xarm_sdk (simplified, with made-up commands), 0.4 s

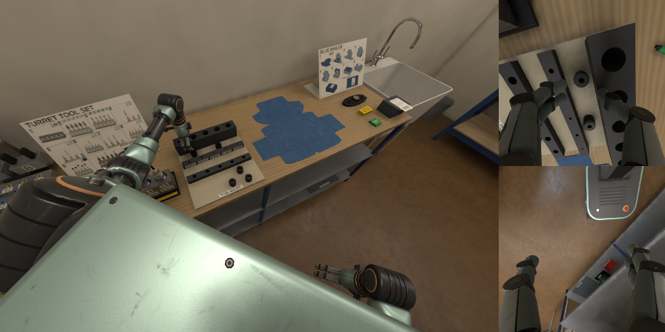R 226 -258 47, 1 0 -100, 1 100 0, 126, tips 0 -75 146, 12 74 147, -12 74 147. L 492 532 102, 0 1 -100, 84 55 1, 44, tips 0 31 145, 12 -30 147, -12 -30 147. Base. Head 24 57. Camera 116 30 738, 50 23 -84, 41 -91 0
right.set_servo_cartesian([225.9, -257.6, 47.3, 180.0, 0.5, 179.7])
right.set_gripper_position(850)
right.move_thumb(0.0, -74.9, 145.6)
right.move_index(11.5, 73.8, 146.7)
right.move_middle(-11.5, 73.8, 146.7)
left.set_servo_cartesian([492.1, 531.5, 101.9, 179.7, -0.4, 123.3])
left.set_gripper_position(293)
left.move_thumb(0.0, 30.7, 145.2)
left.move_index(11.5, -29.8, 146.8)
left.move_middle(-11.5, -30.0, 146.8)
base.move(0.0, 0.0, 0.0)
head.move(24.3, 56.7)

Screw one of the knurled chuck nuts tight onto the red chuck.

right.set_servo_cartesian([225.0, -258.4, 47.3, 179.9, 0.6, 179.7])
right.move_index(11.5, 73.6, 146.8)
right.move_middle(-11.5, 73.6, 146.8)
left.set_servo_cartesian([491.3, 528.7, 82.6, 179.9, 0.1, 124.3])
left.set_gripper_position(300)
left.move_thumb(0.0, 32.0, 145.4)
left.move_index(11.5, -29.4, 147.0)
left.move_middle(-11.5, -29.8, 146.6)
base.move(0.1, 0.0, 0.0)
head.move(24.2, 56.7)
